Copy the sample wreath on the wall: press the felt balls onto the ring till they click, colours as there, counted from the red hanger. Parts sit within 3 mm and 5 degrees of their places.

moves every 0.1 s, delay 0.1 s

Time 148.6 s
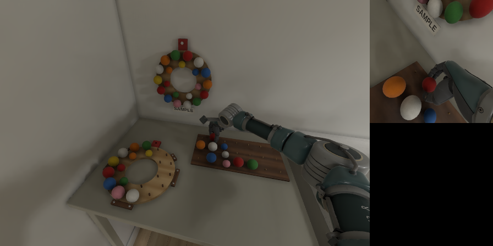C535 R535632404500600500486500599044t515517624i524576626m506575626r490540566l478539560e583572308 E493536

Rt500504500m500499500
R499498499t500503499i500497499m500497498
R499492499t500510498i499494498m500494497r500500498l501500498
R498483498t501516497i499491498m500491497r500500497
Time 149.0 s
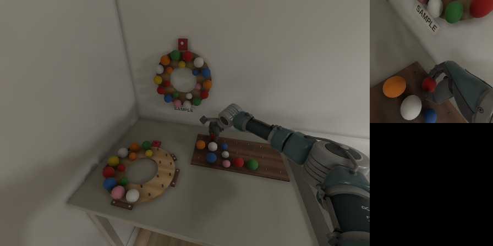C535 R535632403500600500486500599039t515519625i524572626m506573626r490540566l478539560e583572308 E493536

R494470497t501517496r500500497l501500497
R487464495i499492498m500492498r500500497
R475468492m500491498r500500497l501500497
R464479489r500500497
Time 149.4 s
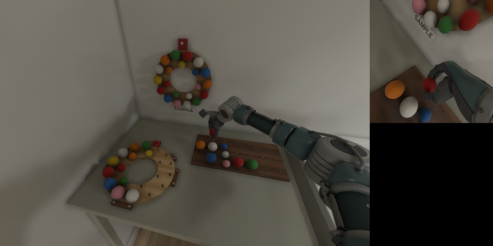C535 R533622403500600500487500599036t515521624i524571625m506572625r490540563l479539557e583569309 E493536

R453489487r500500497l500500498e482495510
R446495485t501517497i499492499r500501497l500500498e477497512
R441498483e473497513
R441499482r500501498l500501498
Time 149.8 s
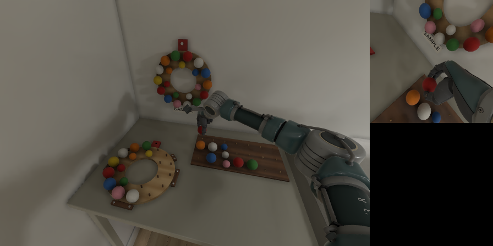C535 R516617398500600500487500599036t515520624i524571625m506571625r490540559l479539554e577567312 E493536

R442499483
R442500483t501514497i499493498m500493498r500501498l500501499
R442500483t501512498i500494499m500494499l500501499e462500511
R443500483t501511498i500495499r499501499e460498510
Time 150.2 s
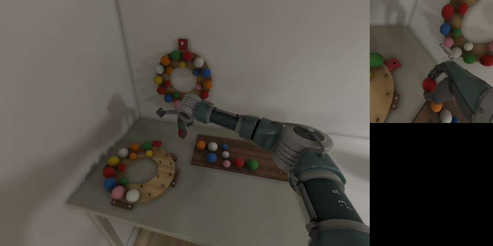C535 R493616392500600500486500599036t515520624i524571625m506572625r490541557l479540552e565567317 E493536

R448501485t501509499m500495499r499501499l500501499
R456504487t501508499i499496499
R469507491t500507499m500496499r500501500l500501500
R479509493
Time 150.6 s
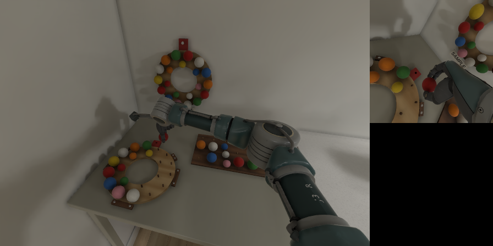C535 R473617386500600500486500599037t515520624i524571625m506572626r490542556l478541551e550566320 E493536

R490507496t500508499
hold
R499499499
R499499499500500500500
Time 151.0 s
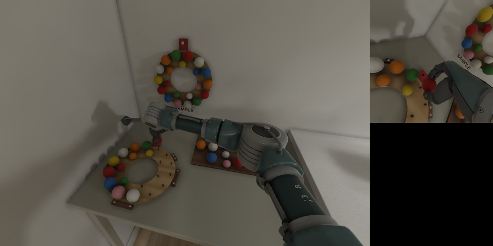C535 R467620384500600500486500599037t515519624i524571625m506572626r490543556l478542551e546568320 E493536

hold
R499504499
R498512499
R498519499
R499518499
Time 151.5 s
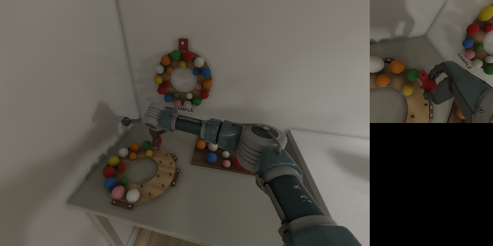C535 R467622384500600500486500599037t515519624i524571625m506572626r490543556l478542551e545569320 E493536

R500515499
R500512499e499504499
R500513498t502517497i499493499m499492498r500499501l501499501
R499512498t503527492i499487497m499487495
